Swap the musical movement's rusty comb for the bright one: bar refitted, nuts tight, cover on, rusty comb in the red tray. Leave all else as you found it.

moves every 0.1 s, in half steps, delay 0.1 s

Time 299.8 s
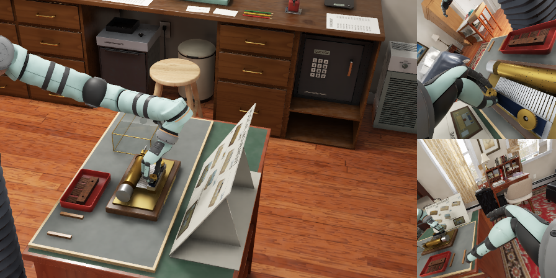C536 R368704456550541576580510441080t513490603i518589604m503590605e252699423 L468748548500600501552499585020t513479605i518446605m503446605e418709597

L497500501498388499500t501502499i500497500m500497500
L498500499498388499500e450534563
L498500496498388499500t500501500i500497500m500497500
L498502496500390500500t499501500e468528522
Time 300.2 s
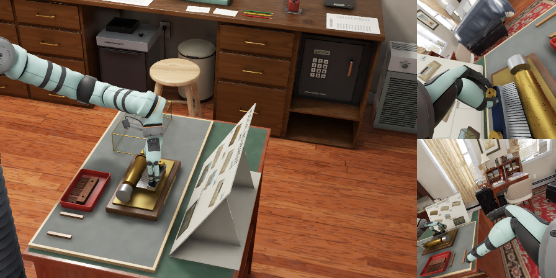C536 R368704457550541576580510441080t513490603i518589604m503590605e252699423 L468748548500600501480499598024t514480604i518443605m503443605e408717613

L498502496500390500500t499500501
L498502496501388498500e482536473
L499500497501388498500
L498502496501388498500
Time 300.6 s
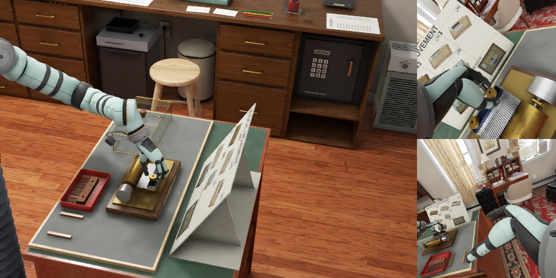C536 R368704457550541576580510441080t513490603i518589604m503590605e252699423 L469748548499600500409499541027t513481604i518441605m503441605e403723611

L498502496503388499500
L499502497503388499500
L499502497503386499500
L498504496503386499500
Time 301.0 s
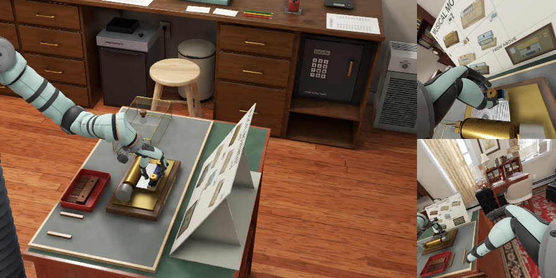C536 R368704457550541576580510441080t513490603i518589604m503590605e252699423 L469748548500600498409499458027t513480605i518441605m503441605e400732587

L495506497504388501500
L494504498504396501500
L493504496504438501500e509460436
L492502494504480501500
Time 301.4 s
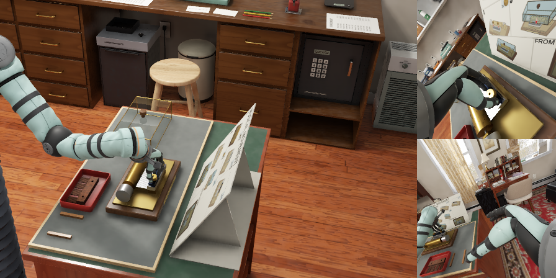C536 R368704456550541576580510441080t513490603i518589604m503590605e252699423 L470748548500600498471498404027t513480605i518441605m503441605e397727556

hold
hold
Lt500496500i500503500m500502500
L497500498501502498500t500494500i500505500m500504500
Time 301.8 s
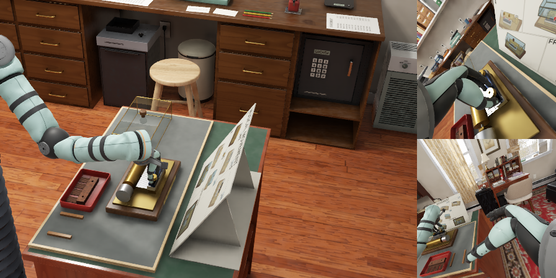C536 R368704457550541576580510441080t513490603i518589604m503590605e252699423 L469748548500600499479499402027t513480605i518441605m503441605e396725551

Lt500494500m500504500
L497502498502502501500t499495500i500505500m500504500e510502514
L496502499502504501500t500500499i500501500m500504500e508500513
L497500498500510500500m500504500e508508524
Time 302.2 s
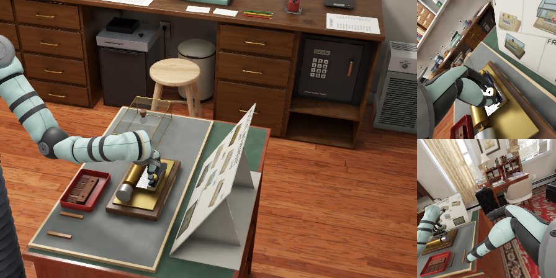C536 R368704456550541576580510441080t513490603i518589604m503590605e252699423 L469748548500600500478500402019t513476605i518445606m503445605e396725551

L498500499498542499500m500505500
L498500499498580499500t500495499i500504499m500500499
L496500499500596500500t500490498i499506498m500501499e508544631
L496500499502600501500t500485497i499509498m501502499
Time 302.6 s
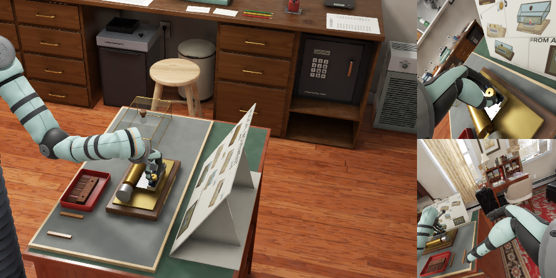C536 R368704456550541576580510441080t513490603i518589604m503590605e252699423 L469748548500600500448500415018t513477604i518445605m503447606e394731560

L497500498500602500500m501503499
L497502498499602502500i500508498e524490654
L496502499499600502500m500504498
L496500499499600502500
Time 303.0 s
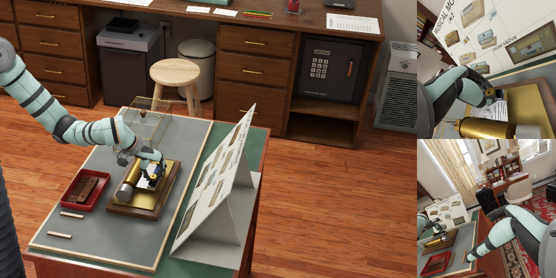C536 R368704457550541576580510441080t513490603i518589604m503590605e252699423 L469748548500600501403501475016t513475605i518446606m504446605e397735588

L497500498499600502500
L498500499499602502500
L497500501499600502500e517448574
L497500501497600501500
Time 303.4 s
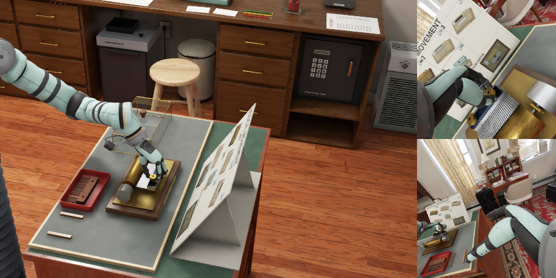C536 R368704457550541576580510441080t513490603i518589604m503590605e252699423 L468749548500600502413499549016t512474605i518446606m503446605e401726609

L498500499496598502500e522466514
L498500499499598502500
L499500497499600502500
L499500497499600502500e542470444
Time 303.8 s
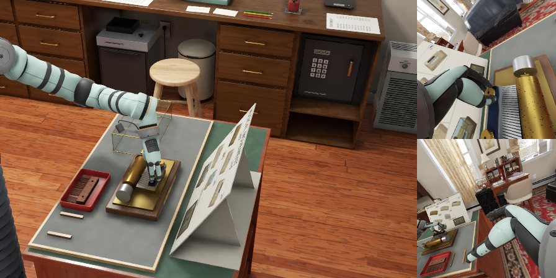C536 R368704457550541576580510441080t513490603i518589604m503590605e252699423 L468749548500600501470499596016t512474605i518446605m503445605e407718613

L497500498500600500500
L497500498500600500500
L497500498500600500500t502488496
L494498498502592501500
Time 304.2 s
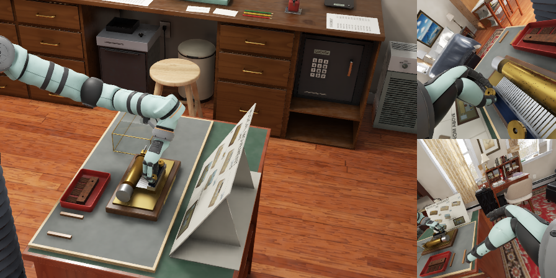C536 R368704457550541576580510441080t513490603i518589604m503590605e252699423 L468749548500600500545500589016t512475605i518447605m503446605e417710599

L492496497503556499500
L492498497503520499500
hold
hold
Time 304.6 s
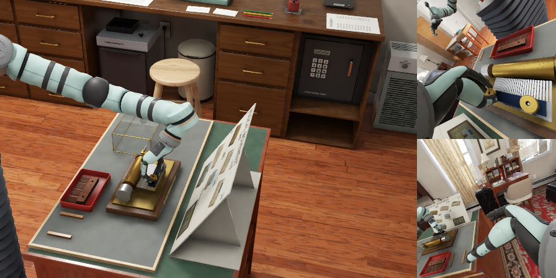C536 R368704456550541576580510441080t513490603i518589604m503590605e252699423 L469749548499600499579501561016t514476605i518447605m503447605e421703587

L493498500501496498500t500490497i499505498m500502499
L494498498501488498500t500496499i500502499m500501500
L495496497503450499500t500501500i500499500m500499500
L497494498503408499500t500501500i500498500m500498500
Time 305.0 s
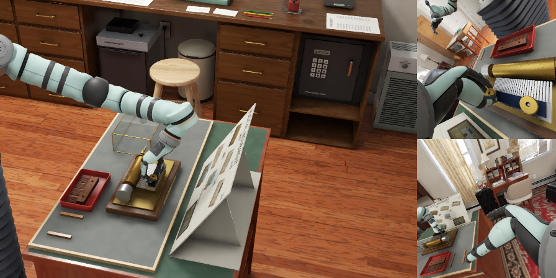C536 R368704457550541576580510441080t513490603i518589604m503590605e252699423 L469749548500600500577500564017t514476605i518447605m503447605e421703588

L496496499500392500500t501501500i500498500m500497500e455552595
L496498502498390499500t501501500i500497500m500497500
L497500501498388499500t501503499i500496500m500496500
L497500498499388497500i500496500e452532561
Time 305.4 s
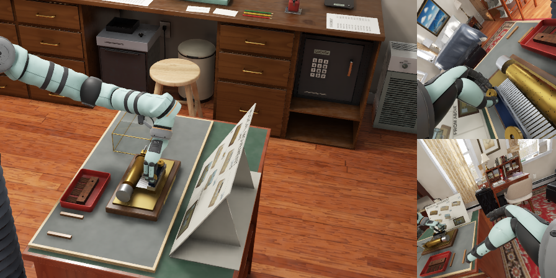C536 R368704457550541576580510441080t513490603i518589604m503590605e252699423 L468748548499600501512499599021t514479605i518445605m503445605e413713607

L498500499501388498500t499502499m500497500
L499500497500388500500t499500500e467528521
L498502496498388499500
L499502494499388497500
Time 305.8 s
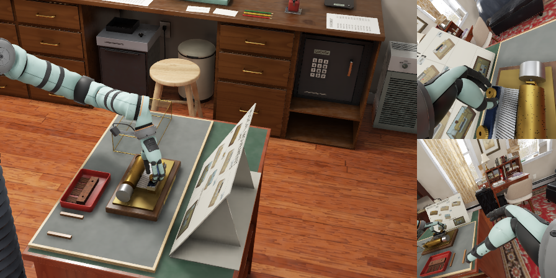C536 R368704457550541576580510441080t513490603i518589604m503590605e252699423 L468748548499600501434499575028t514481604i518441605m503441605e405719615

L501500496501388498500e488540446
L499500497501386498500
L499500497501386498500
L499500497503388499500
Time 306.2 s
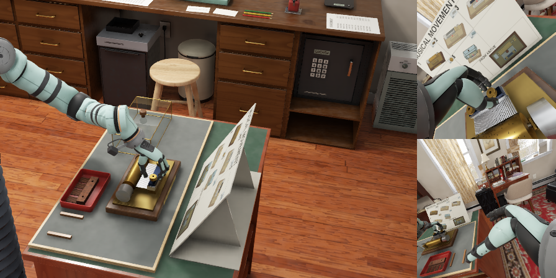C536 R368704457550541576580510441080t513490603i518589604m503590605e252699423 L469748548499600499400499499027t513481604i518441605m503441605e402728602

L498502496503388499500
L497504498504386498500
L497504498506386499500
L495504497504396501500
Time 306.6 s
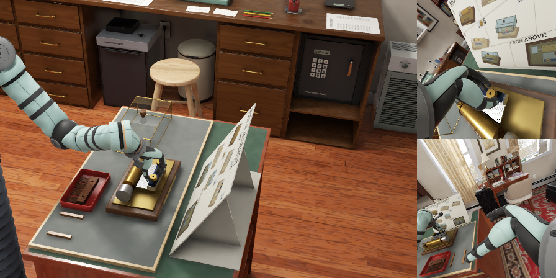C536 R368704457550541576580510441080t513490603i518589604m503590605e252699423 L469748548500600498435498424027t513481604i518441605m503441605e397732570

L493502496504436501500
hold
L494500498
hold
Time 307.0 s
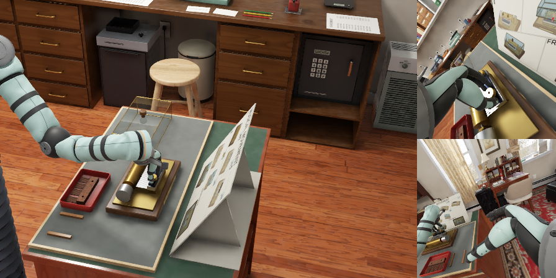C536 R368704456550541576580510441080t513490603i518589604m503590605e252699423 L469748548499600499479499402027t513481604i518441605m503441605e397725552

L496500499501500498500
hold
Lt499495500i500504500m500504500e509500511
hold
